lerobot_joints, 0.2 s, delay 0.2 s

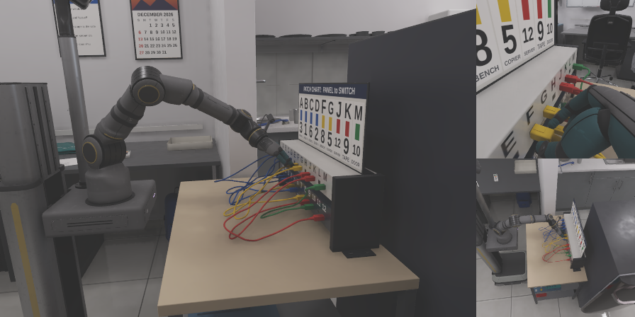R joints 36 40 52 96 83 -62 -16, 629 -81 146, 69 1 -72, 0 -100 -1, 11, tips 13 23 104, 13 56 106, 5 37 63. Torso joints 485. Base. Camera 366 -1004 394, 10 97 -23, 99 -11 -3
{"j1.pos": 36.4, "j2.pos": 39.7, "j3.pos": 52.1, "j4.pos": 95.7, "j5.pos": 82.7, "j6.pos": -61.5, "j7.pos": -16.3, "grip.pos": 13, "thumb_x.pos": 12.7, "thumb_y.pos": 23.0, "thumb_z.pos": 104.1, "index_x.pos": 13.0, "index_y.pos": 55.6, "index_z.pos": 105.5, "middle_x.pos": 5.1, "middle_y.pos": 36.6, "middle_z.pos": 62.8, "t1.pos": 484.8, "forward.pos": 0.0, "left.pos": 0.0, "turn_left.pos": 0.0}

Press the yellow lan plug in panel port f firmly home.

{"j1.pos": 36.1, "j2.pos": 40.3, "j3.pos": 51.9, "j4.pos": 95.2, "j5.pos": 82.4, "j6.pos": -61.4, "j7.pos": -16.3, "grip.pos": 2, "thumb_x.pos": 12.8, "thumb_y.pos": 28.6, "thumb_z.pos": 105.1, "index_x.pos": 14.0, "index_y.pos": 47.6, "index_z.pos": 105.7, "middle_x.pos": 5.0, "middle_y.pos": 36.5, "middle_z.pos": 62.7, "t1.pos": 484.8, "forward.pos": 0.1, "left.pos": 0.0, "turn_left.pos": 0.0}
